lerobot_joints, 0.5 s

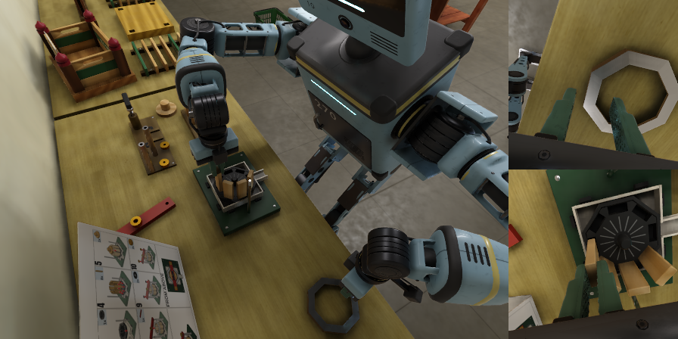R joints 127 21 -93 95 98 -89 -10, 498 -54 958, 0 0 -100, -99 10 0, 11. L joints 141 80 -121 130 -93 81 -35, 370 366 876, 0 0 -100, 99 11 0, 40. Torso joints 386. Base. Camera 687 383 1566, -36 -50 -79, -83 55 3
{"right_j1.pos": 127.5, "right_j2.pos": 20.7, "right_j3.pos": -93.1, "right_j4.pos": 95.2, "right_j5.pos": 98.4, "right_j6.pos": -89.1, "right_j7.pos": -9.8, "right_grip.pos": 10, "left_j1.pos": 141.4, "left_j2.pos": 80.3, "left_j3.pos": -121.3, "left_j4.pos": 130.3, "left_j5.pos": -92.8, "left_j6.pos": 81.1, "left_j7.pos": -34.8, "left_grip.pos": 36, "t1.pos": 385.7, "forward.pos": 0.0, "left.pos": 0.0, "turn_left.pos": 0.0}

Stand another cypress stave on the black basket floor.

{"right_j1.pos": 126.5, "right_j2.pos": 21.4, "right_j3.pos": -93.2, "right_j4.pos": 96.0, "right_j5.pos": 97.3, "right_j6.pos": -87.9, "right_j7.pos": -9.6, "right_grip.pos": 0, "left_j1.pos": 141.4, "left_j2.pos": 80.3, "left_j3.pos": -121.3, "left_j4.pos": 130.2, "left_j5.pos": -92.8, "left_j6.pos": 81.1, "left_j7.pos": -34.8, "left_grip.pos": 36, "t1.pos": 385.7, "forward.pos": -0.2, "left.pos": -0.1, "turn_left.pos": 0.0}
